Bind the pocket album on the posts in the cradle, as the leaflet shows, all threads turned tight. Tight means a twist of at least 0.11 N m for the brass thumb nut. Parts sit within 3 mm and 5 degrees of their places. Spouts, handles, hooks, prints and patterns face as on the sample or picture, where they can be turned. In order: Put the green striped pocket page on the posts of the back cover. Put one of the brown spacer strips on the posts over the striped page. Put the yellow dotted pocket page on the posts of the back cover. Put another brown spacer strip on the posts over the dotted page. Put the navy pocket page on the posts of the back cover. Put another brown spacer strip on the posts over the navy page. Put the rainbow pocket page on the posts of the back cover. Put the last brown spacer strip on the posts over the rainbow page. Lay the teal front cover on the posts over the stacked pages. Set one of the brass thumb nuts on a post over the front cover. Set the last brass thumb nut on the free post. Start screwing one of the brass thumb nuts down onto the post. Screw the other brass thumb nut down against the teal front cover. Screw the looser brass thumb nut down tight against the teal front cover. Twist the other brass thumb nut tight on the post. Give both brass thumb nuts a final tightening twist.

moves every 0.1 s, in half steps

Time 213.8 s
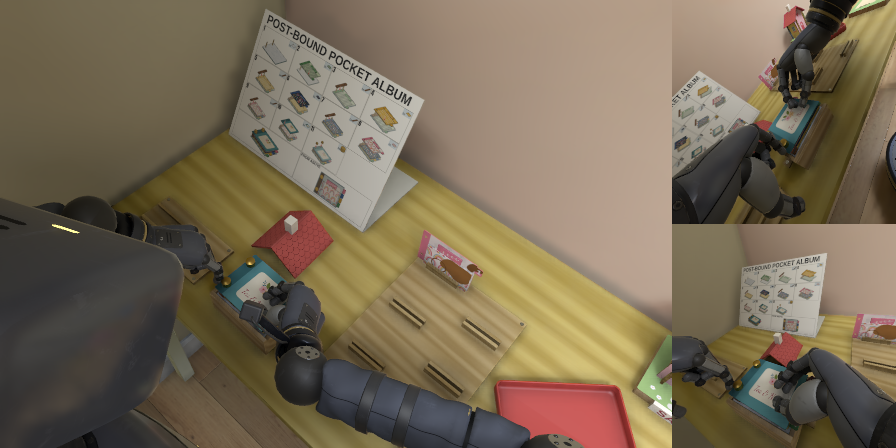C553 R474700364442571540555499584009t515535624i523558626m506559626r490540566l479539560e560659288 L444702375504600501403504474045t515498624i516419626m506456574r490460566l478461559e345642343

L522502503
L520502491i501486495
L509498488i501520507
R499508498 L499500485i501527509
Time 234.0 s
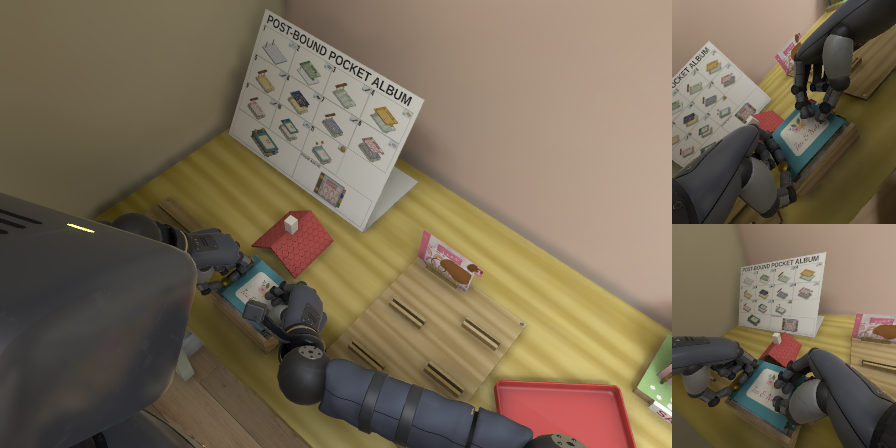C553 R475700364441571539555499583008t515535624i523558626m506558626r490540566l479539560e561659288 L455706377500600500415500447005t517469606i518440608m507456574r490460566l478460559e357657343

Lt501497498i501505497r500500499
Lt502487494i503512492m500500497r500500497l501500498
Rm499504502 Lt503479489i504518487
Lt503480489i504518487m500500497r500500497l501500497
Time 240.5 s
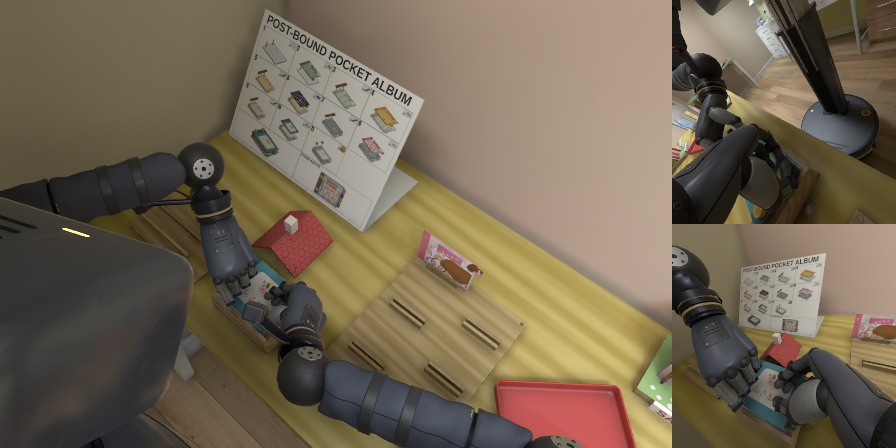C553 R475700364442571540555499583009t515535624i523558626m506560626r490540566l479539560e560659288 L456706375500600499464501593000t524458601i518437608m506456570r490460564l479461557e380651367

Lt491521506m500500504r500500502
Lt490523506
Rm499498499 L501506521t488523505
Rm499498499 L505506513500498500500t488516503
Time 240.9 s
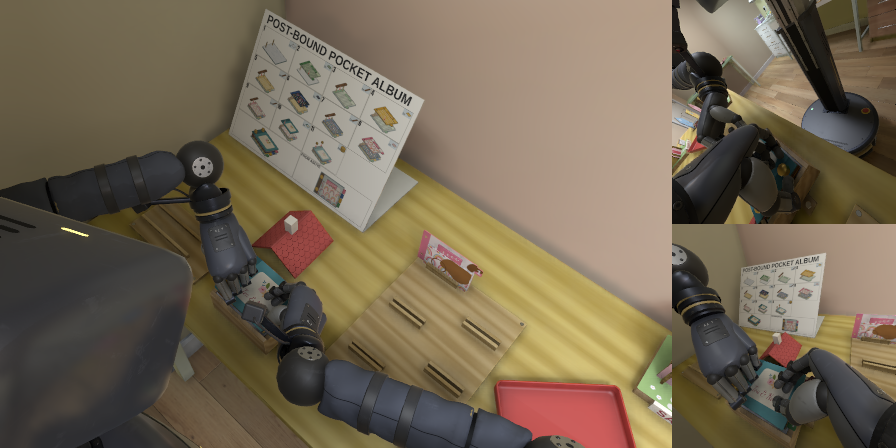C553 R475700364442571540555499583009t515535624i523558626m507560626r490540566l479539560e560659288 L455705376500600501463500593016t519476607i518433608m506456574r490460566l479460559e381651367

Rm499499500 L503500503500476500500t500496499
L500498500501438502500t504491499
L496500499500414500500t505491499i499500500
L496500501500408500500t503495499
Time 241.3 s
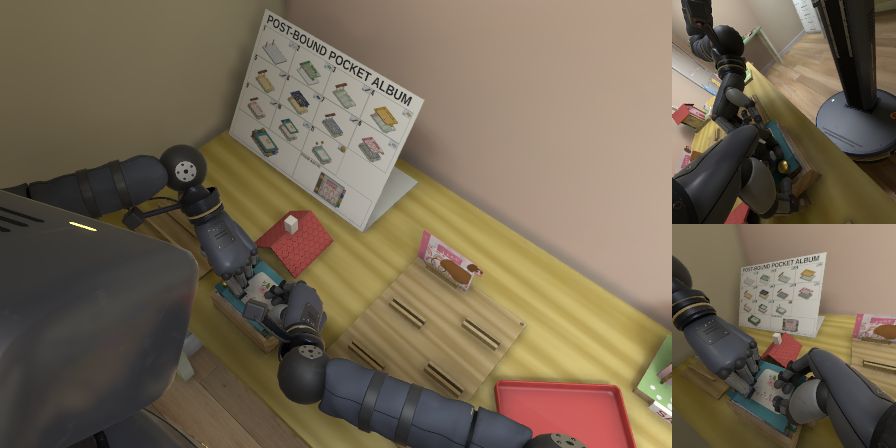C553 R475701364441571540555499584008t515535624i523558626m506558625r490540566l479539560e560659288 L456706377499600500431499572016t516476607i517433608m506456574r490460566l479460559e372651363

L499500503500406500500t501497500
L500500500502406499500
Rm500500501 L497500499502408499500
L499500498499410498500e462502460
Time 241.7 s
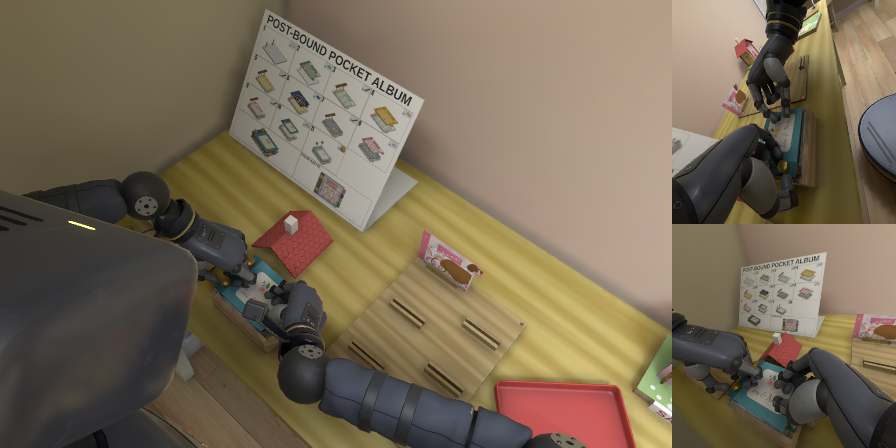C553 R475701364441571539555499584008t515535624i523558626m506558625r490540566l479539560e560659288 L455706377499600500401499511013t517473607i517433608m506456574r490460566l479460559e359648355

L500500500499412498500e480530450
L500502500500410500500
L500500500500426500500
L499500503502462499500
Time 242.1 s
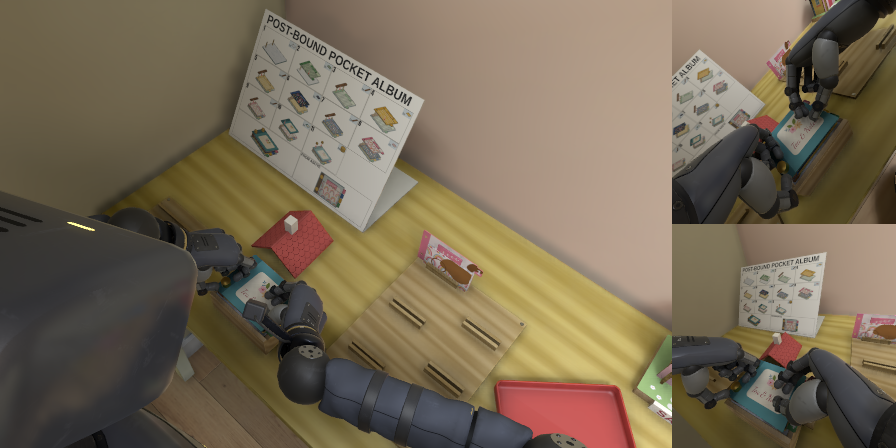C553 R475701364441571540555499583008t515535624i523558626m506558625r490540566l479539560e560659288 L455706377500600499413500451013t517473607i517433608m506456574r490460566l479460559e356655345

hold
hold
Rm500501501
Rm500501501 L500500500t500501500i500501500
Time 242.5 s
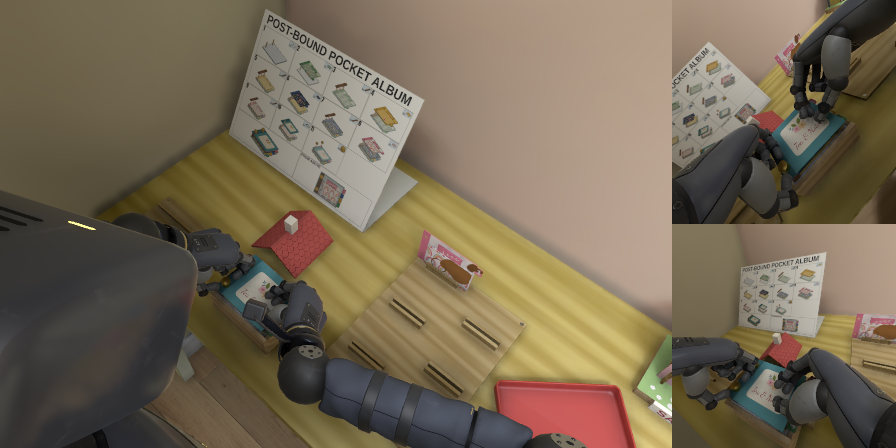C553 R475701364441571539555499583008t515535624i523558626m506558625r490540566l479539560e560659288 L455706377500600500415500447013t517473607i517433608m506456574r490460566l479460559e357656344

L500500500499500503500t501497500i501505500
hold
L500502500t500496500i500505500
L500504500t500497500i501505500
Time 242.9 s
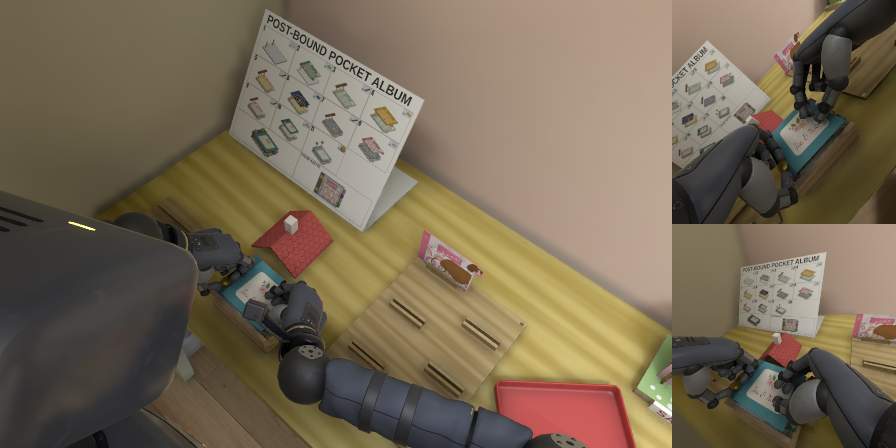C553 R475701364441571539555499583008t515535624i523558626m507558625r490540566l479539560e560659288 L455706377499600500415499447007t518470607i518438608m506456574r490460566l479460559e357657344

L500504500500516500500t500497500i501505500
L500502500500540500500i500501500
Rm499501501 L502502499500564500500t500497498i500504498r500500499
L502504499498578501500t501488493i502512492m500500497r500500497l500500498
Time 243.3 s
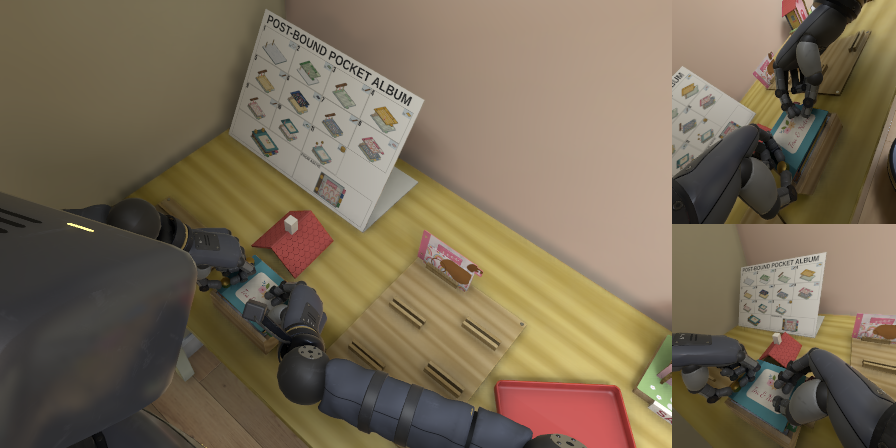C553 R475701364442571540555499583008t515535624i523558626m506558625r490540566l479539560e560659288 L456706377499600500402499480004t518468606i518440607m506456574r490460566l479460559e356651349

L501502502498586501500t502481488i504519487
L501502502500592500500t501480488i504520487m500500497r500500497l500500497
Rm500502501 L502502499500598500500t499479487i505522486m500500497r500500497
L501502497498600501500m500500497r500500497l501499498
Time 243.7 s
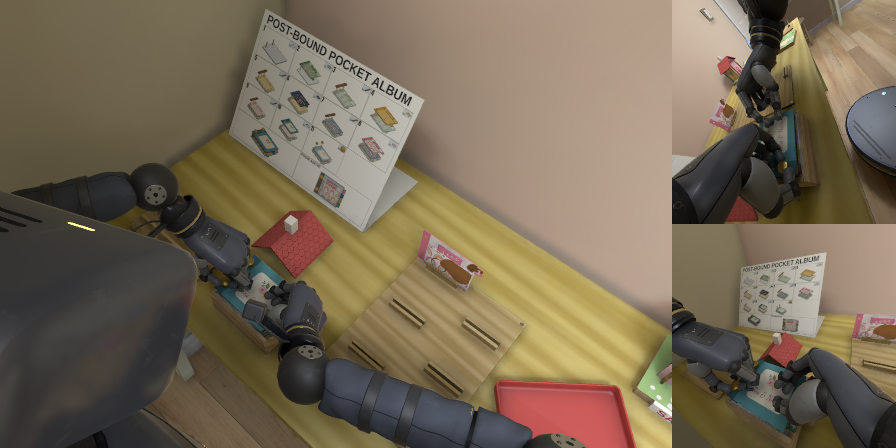C553 R475700364441571540555499584008t515535624i523558626m506558625r490540566l479539560e560659288 L456706377499600501411499547003t524467606i518441608m506456570r490460562l479460556e363648358

L502502499498602501500m500500497r500500497l501499498
L501502502500604500500m500500497r500500497l500499498
L501502502500592500500
L501502504500552500500t494481487m500500497r500499497l500500498
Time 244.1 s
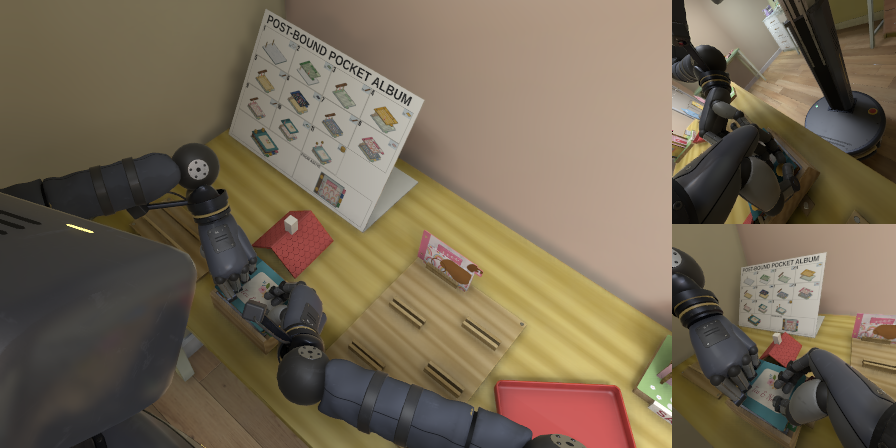C553 R475700364442571540555499583008t515535624i523558626m506559625r490540566l479539560e560659288 L456706375500600500461500592000t525456600i519445607m507456566r490460559l479459554e378651366

Lt496482489i505521485m500500497
L503500509501502502500t496490496i505520486l500499498
Lm500499498r499499499l500499498
Rm500500501 Lt496492498i505521485
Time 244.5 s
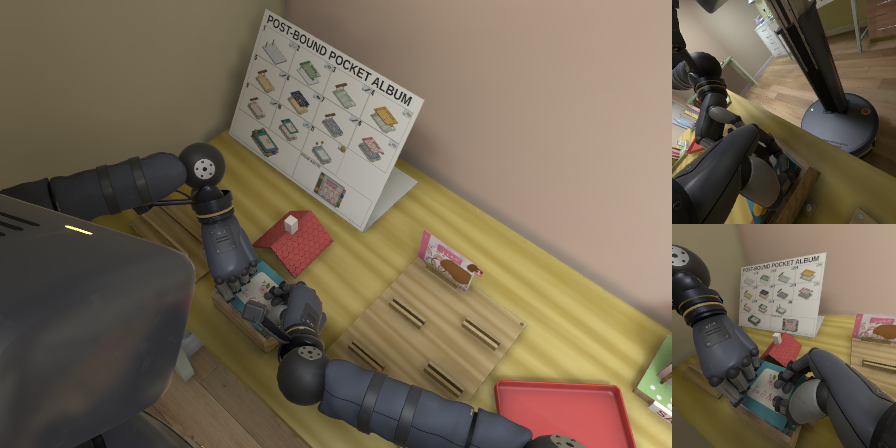C553 R475700364441571540555499584009t515535624i523558626m506559625r490540566l479539560e560659288 L456706375500600500464500593000t525451598i519446608m507456563r490459557l478458551e380651367

L501502502500500500500t496492497i505522484r499499499
Lt496491496r500498499
Rm499500501 Lt496490495i505522482
Rm499500501
L501500502500500500500
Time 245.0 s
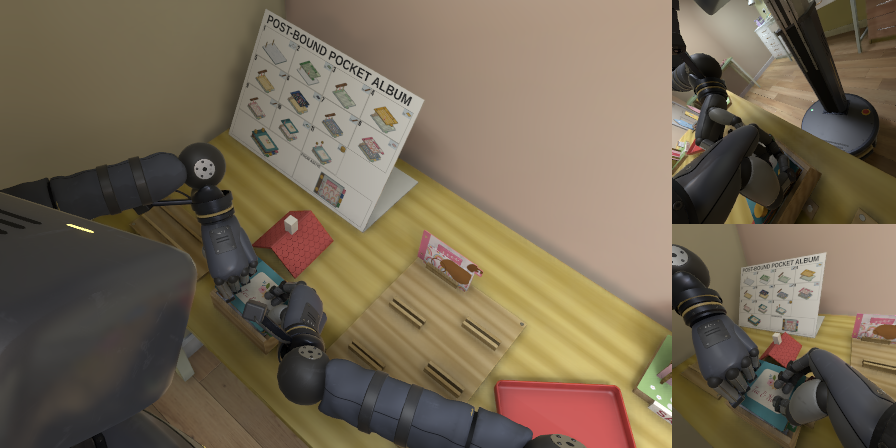C553 R475700364441571540555499583008t515535624i523558626m506558626r490540566l479539560e560659288 L456706375500600500464500593000t525451600i519447609m507455563r490457556l478458551e380651367

hold
Lt496489494i506522482
L499502503
L500500500500500500500
Li506522481
Rm500501500
Lt496489493
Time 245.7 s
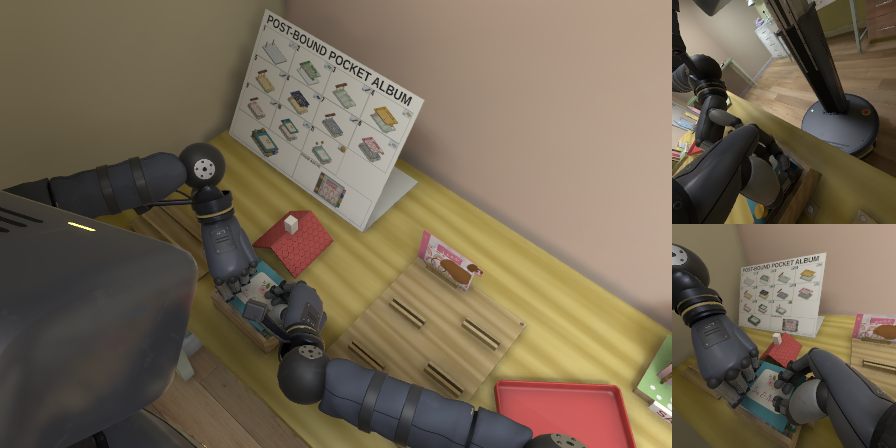C553 R475701364441571539555499584008t515535624i523558626m506558625r490540566l479539560e560659288 L456705375500600500464500593000t526451600i519448609m507455563r490457556l478458551e380651367

Lt497489493
Rm500501501 L500502506t497492495i505518484m500500501r500500501l500500501
L500504513503498501500t496506503i502504493m500500504r500502504
L499504515503496501500t494520507i499488499m500500506r500502508l501502505
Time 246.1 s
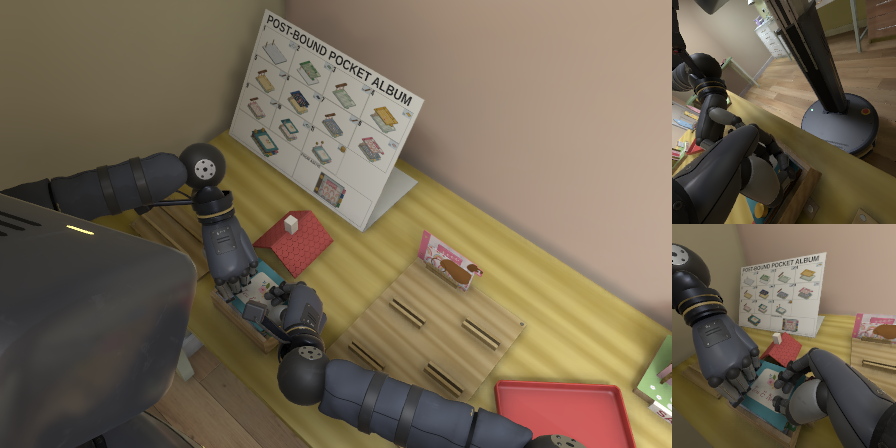C553 R475701364441571540555499584008t515535624i523558626m507559625r490540566l479539560e560659288 L456706375500600500464500593000t526449599i519448609m507455564r490457557l478458552e381651367

Lt494525507i498485499m500501506r500502508l501502507
L499502509m500500506
Rm499500501 Lt493522509m500500505r500501503l500501504
Lt492521508m500500504l500500502
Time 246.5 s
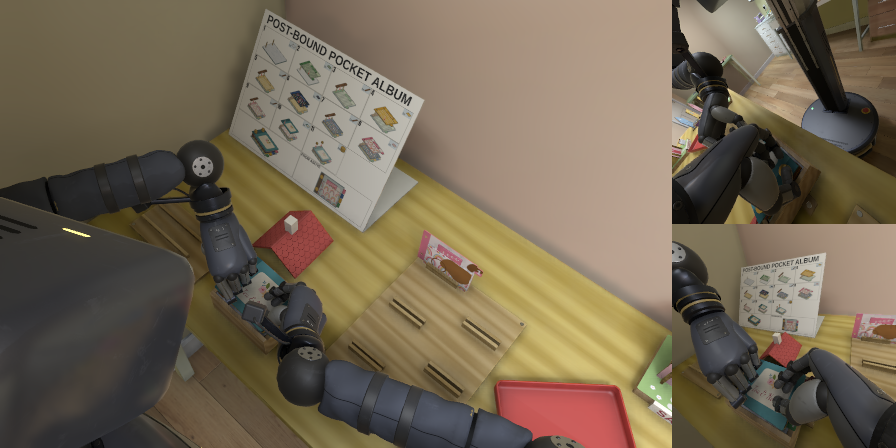C553 R475700364442571540555499583008t515535624i523558626m506559626r490540566l479539560e560659288 L456705376500600501463499593007t522467602i517433608m507456572r490460565l479461559e380651367

Rm499499500 Lt491515505
Lt491513504
Lt499499501
L500498500500476500500t503494499
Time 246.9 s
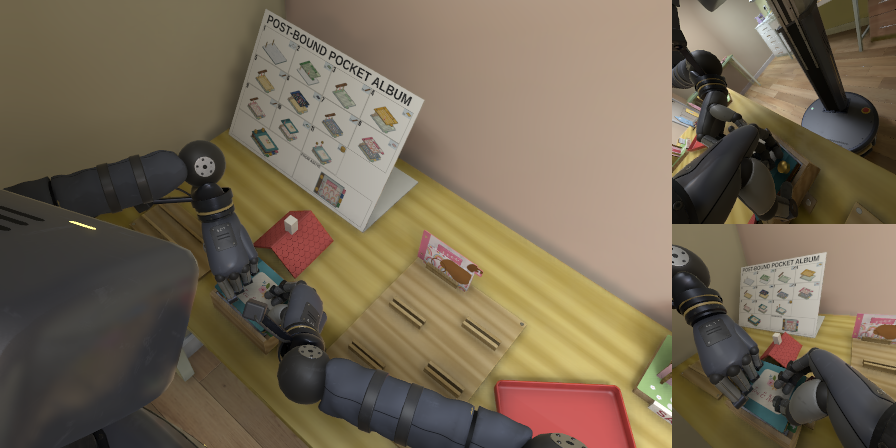C553 R475701364441571539555499584008t515535624i523558626m506558625r490540566l479539560e560659288 L456706377500600501463499593021t513481608i517433608m507456574r490460566l479461560e381651367

L500498500500438500500t504493499
Rm500501501 L498500501500414500500
L497500503500408500500t501498500
L499500503500406500500
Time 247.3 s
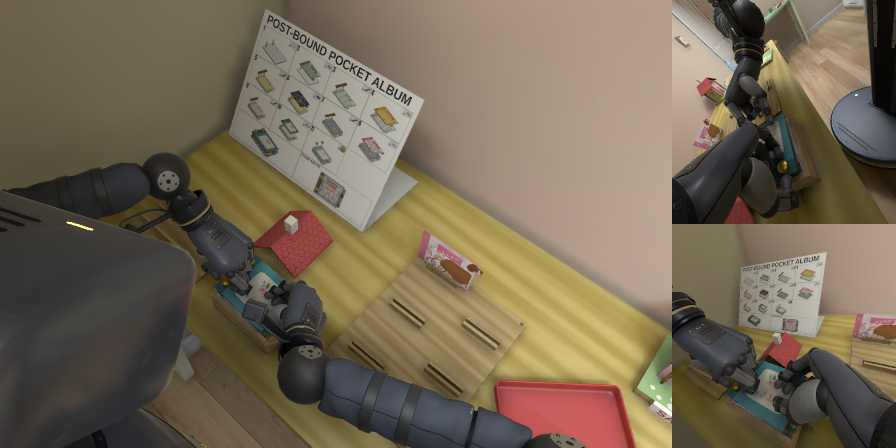C553 R475701364442571539555499584008t515535624i523558626m506558625r490540566l479539560e560659288 L456706377499600500414499552014t517474607i517433608m507456574r490460566l479461560e368650361

L498500501500406500500t500499500
Rm500501501 L498500501502408499500
L500500500502412499500e464508458
Rm499502501 L499500498500412500500e480532450
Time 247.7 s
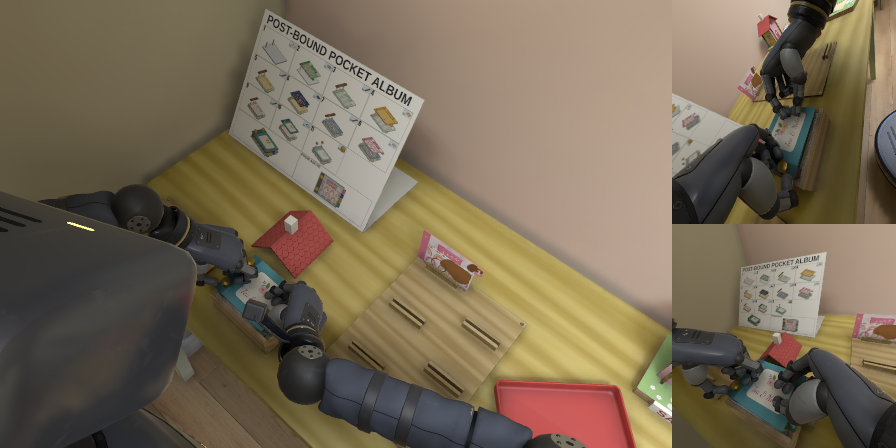C553 R475701364441571539555499584008t515535624i523558626m507558625r490540566l479539560e560659288 L455706377499600500401499487013t517473607i517433608m507456574r490460566l479461560e357649353

L499502498500408500500
L498500501500426500500
L499500503500464500500
Rm500501502 L501502502500490500500
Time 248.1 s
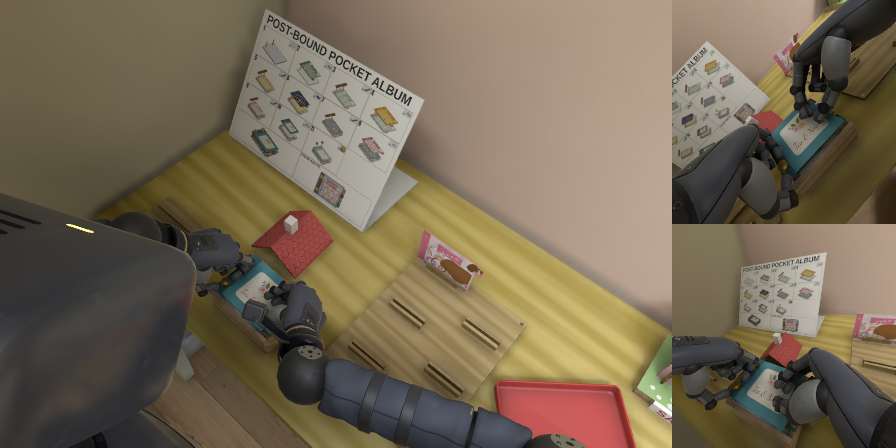C553 R475700364441571539555499584008t515535624i523558626m506559625r490540566l479539560e560659288 L455706377499600499415499447013t517473607i517433608m507456574r490460566l479461560e357656344

hold
hold
Lt500496500i501505500
hold
Rm500502501 Lt500496500i501505500
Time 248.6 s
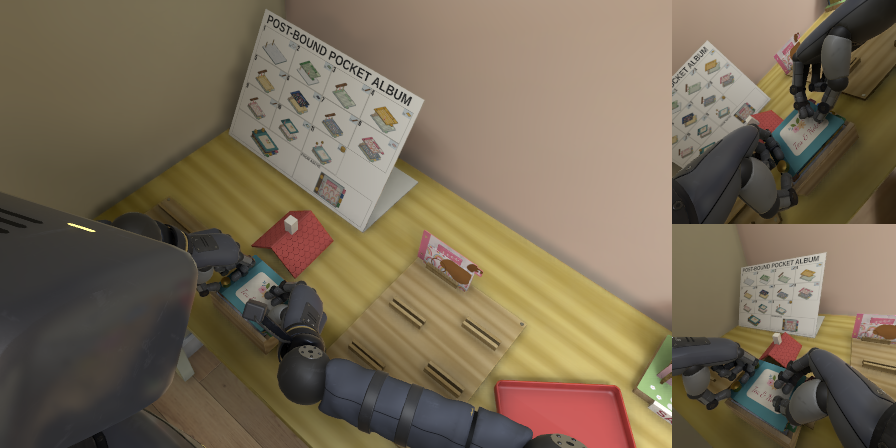C553 R475700364441571540555499584008t515535624i523558626m506558626r490540566l479539560e560659288 L455706377499600499415499447009t517470607i518436608m507456574r490460566l479461560e357656344

Li500505500
Lt500498500i500505500
Lt500498500i500500499
Lt501499498i501504498
Lt501490494i502512493m500500498r500499498l500500498
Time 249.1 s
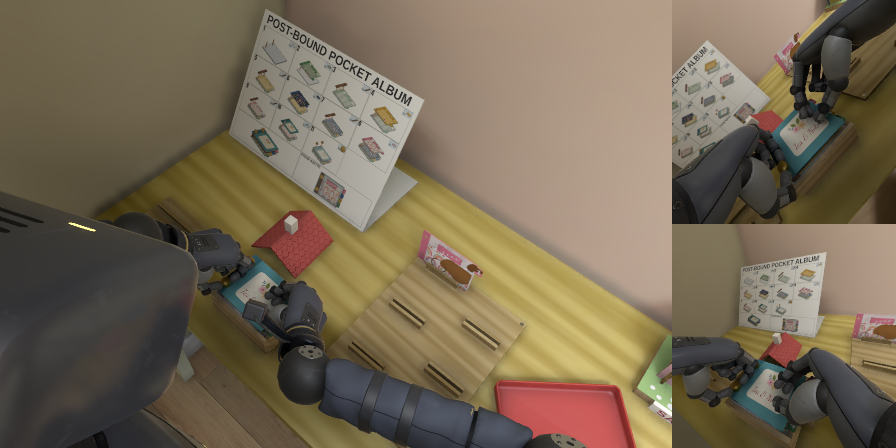C553 R475701364441571539555499584008t515535624i523558626m506558625r490540566l479539560e560659288 L455706377499600499415499447005t517468607i518439608m507456574r490460566l479461560e357656344

Lt502482489i504519488m500500497r500500497
Lt502480488i504521486m500500497l501500497
Lt502479488i505522486m500500497r500500497
Rm500503501 L500502500m500500497r500500497l501499498
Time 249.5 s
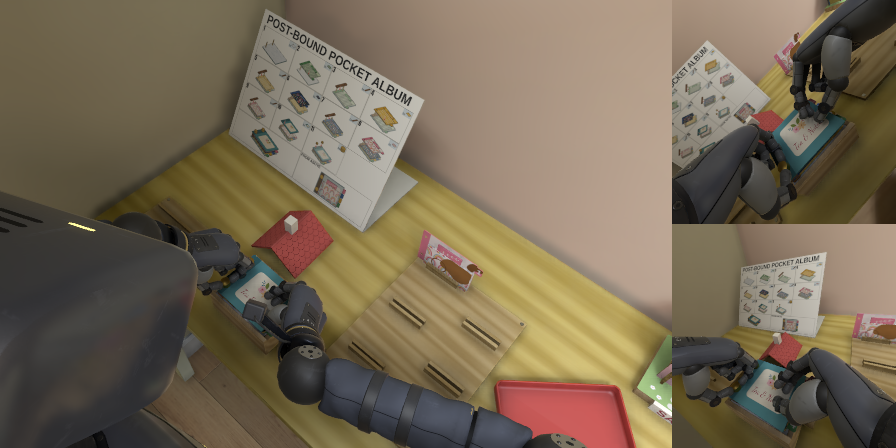C553 R475701364441571539555499584008t515535624i523558626m506558625r490540566l479539560e560659288 L455706377499600500415499447003t518467606i519440608m507456570r490460563l479460557e357656344

L500506500500504500500m500500497l500500498
L500512500500512500500m500500497r500500497l500500498
L501516502498526501500
L501516502499544503500m500500497r500499497l500499498
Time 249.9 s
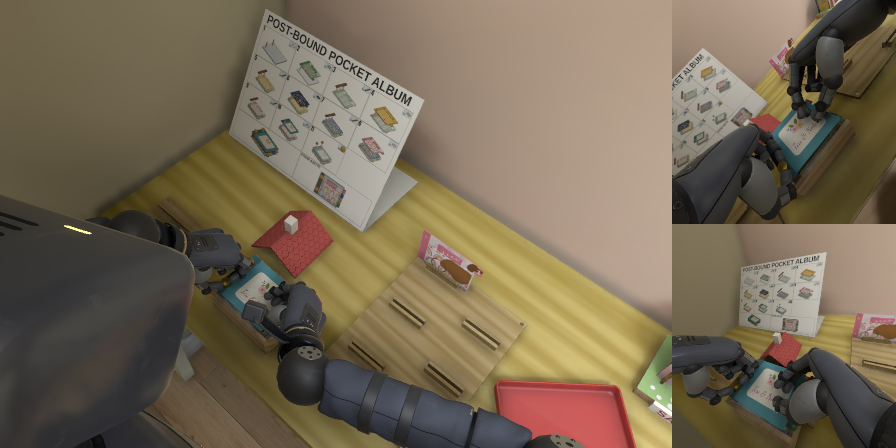C553 R475701364441571539555499584009t515535624i523558626m507559625r490540566l479539560e560659288 L455706377500600500412500453003t519467606i518440608m507456567r490460560l479460555e356654346

Rm499501501 L502514499499556503500
L502514499498560501500m500500497l500499498
L502514499498562501500m500499498r499499498l500499498
Rm499501502 L501514497499564503500
